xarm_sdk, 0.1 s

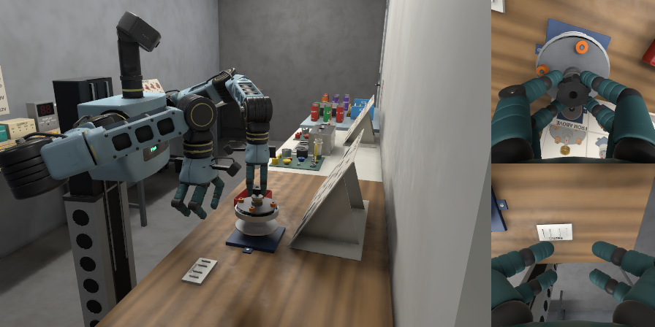R 362 -364 184, 0 0 -100, -19 -98 0, 37, tips 19 -26 111, 19 26 111, -19 26 111, -19 -26 110. L 449 -111 153, 0 0 -100, -8 100 0, 18, tips 18 15 129, 19 -20 131, -19 -15 129, -19 20 131. Base. Camera 570 -1043 517, -15 94 -30, 99 16 0
right.set_servo_cartesian([361.7, -364.4, 184.2, -180.0, -0.2, -11.1])
right.set_gripper_position(278)
right.move_thumb(18.9, -26.3, 110.7)
right.move_index(18.6, 26.4, 110.7)
right.move_middle(-18.6, 26.3, 110.6)
right.move_ring(-18.6, -26.2, 110.5)
left.set_servo_cartesian([449.5, -111.3, 153.2, 179.8, 0.1, -175.2])
left.set_gripper_position(140)
left.move_thumb(18.5, 15.0, 129.2)
left.move_index(18.6, -19.6, 130.6)
left.move_middle(-18.6, -14.7, 129.4)
left.move_ring(-18.6, 20.0, 130.6)
base.move(0.0, 0.0, 0.0)

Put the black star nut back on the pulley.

right.set_servo_cartesian([361.7, -364.5, 184.2, -180.1, -0.2, -11.1])
right.set_gripper_position(274)
right.move_thumb(18.1, -26.0, 110.8)
right.move_index(18.6, 27.1, 110.6)
right.move_middle(-18.6, 27.2, 110.5)
right.move_ring(-18.6, -27.1, 110.4)
left.set_servo_cartesian([449.8, -111.5, 151.1, 179.9, 0.0, -175.2])
left.set_gripper_position(25)
left.move_thumb(18.4, 14.0, 129.1)
left.move_index(18.6, -10.8, 127.7)
left.move_middle(-18.6, -11.8, 128.5)
left.move_ring(-18.6, 11.6, 127.5)
base.move(-0.2, 0.1, 0.0)
